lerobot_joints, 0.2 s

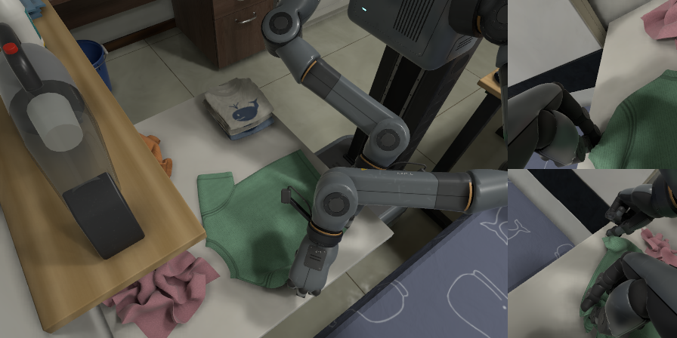R joints 66 -1 -91 86 26 -82 100, 424 246 755, -1 1 -100, 98 18 -1, 0, tips 9 46 120, 24 50 122, 6 45 64, -14 42 56. L joints 29 54 -47 102 21 -77 85, 608 294 762, 0 -1 -100, -83 -56 1, 0, tips 9 -52 117, 23 -38 117, 6 -46 63, -14 -42 56. Torso joints 580. Base. Camera 816 426 1496, -33 -47 -82, -81 58 0
{"right_j1.pos": 66.4, "right_j2.pos": -1.0, "right_j3.pos": -91.0, "right_j4.pos": 86.0, "right_j5.pos": 26.1, "right_j6.pos": -81.9, "right_j7.pos": 100.1, "right_grip.pos": 0, "right_thumb_x.pos": 9.2, "right_thumb_y.pos": 46.4, "right_thumb_z.pos": 119.7, "right_index_x.pos": 23.8, "right_index_y.pos": 49.7, "right_index_z.pos": 121.8, "right_middle_x.pos": 5.6, "right_middle_y.pos": 45.1, "right_middle_z.pos": 63.7, "right_ring_x.pos": -13.5, "right_ring_y.pos": 42.4, "right_ring_z.pos": 56.4, "left_j1.pos": 28.8, "left_j2.pos": 54.2, "left_j3.pos": -46.8, "left_j4.pos": 101.7, "left_j5.pos": 21.4, "left_j6.pos": -77.0, "left_j7.pos": 84.5, "left_grip.pos": 0, "left_thumb_x.pos": 8.8, "left_thumb_y.pos": -52.3, "left_thumb_z.pos": 117.4, "left_index_x.pos": 22.8, "left_index_y.pos": -37.7, "left_index_z.pos": 117.3, "left_middle_x.pos": 5.6, "left_middle_y.pos": -46.3, "left_middle_z.pos": 63.2, "left_ring_x.pos": -13.5, "left_ring_y.pos": -42.5, "left_ring_z.pos": 56.2, "t1.pos": 580.3, "forward.pos": 0.0, "left.pos": 0.0, "turn_left.pos": 0.0}

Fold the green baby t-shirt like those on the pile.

{"right_j1.pos": 66.6, "right_j2.pos": -0.6, "right_j3.pos": -90.4, "right_j4.pos": 86.9, "right_j5.pos": 26.3, "right_j6.pos": -82.7, "right_j7.pos": 99.8, "right_grip.pos": 0, "right_thumb_x.pos": 18.2, "right_thumb_y.pos": 57.4, "right_thumb_z.pos": 116.7, "right_index_x.pos": 22.8, "right_index_y.pos": 38.7, "right_index_z.pos": 116.8, "right_middle_x.pos": 5.6, "right_middle_y.pos": 44.6, "right_middle_z.pos": 63.7, "right_ring_x.pos": -13.4, "right_ring_y.pos": 42.1, "right_ring_z.pos": 56.6, "left_j1.pos": 29.0, "left_j2.pos": 55.4, "left_j3.pos": -46.1, "left_j4.pos": 103.3, "left_j5.pos": 22.7, "left_j6.pos": -76.9, "left_j7.pos": 82.7, "left_grip.pos": 0, "left_thumb_x.pos": 17.8, "left_thumb_y.pos": -57.3, "left_thumb_z.pos": 116.4, "left_index_x.pos": 22.8, "left_index_y.pos": -36.7, "left_index_z.pos": 117.3, "left_middle_x.pos": 5.6, "left_middle_y.pos": -45.0, "left_middle_z.pos": 63.1, "left_ring_x.pos": -13.4, "left_ring_y.pos": -42.1, "left_ring_z.pos": 56.8, "t1.pos": 580.3, "forward.pos": 0.0, "left.pos": 0.0, "turn_left.pos": 0.0}
